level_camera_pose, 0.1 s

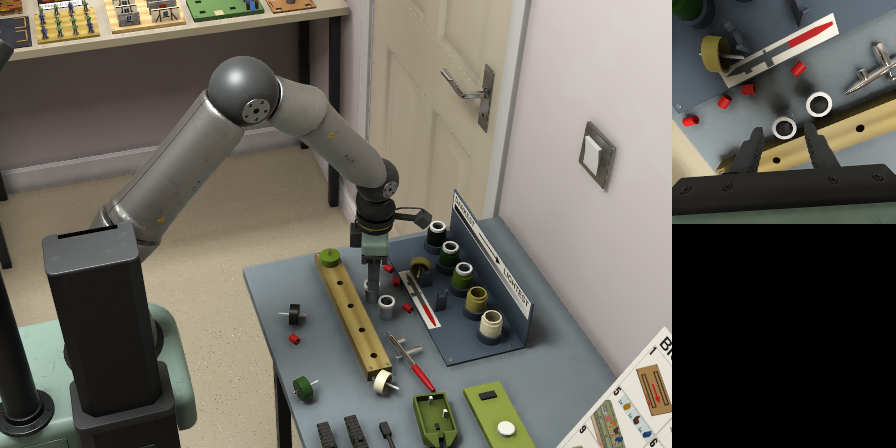R 80 1172 1280, 1 100 1, -4 1 -100, 47. Base. Camera 1241, 1 63 77, 100 -1 0
R520793570501600501496501400047 B500500500

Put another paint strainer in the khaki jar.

R520793570500600500496500400047
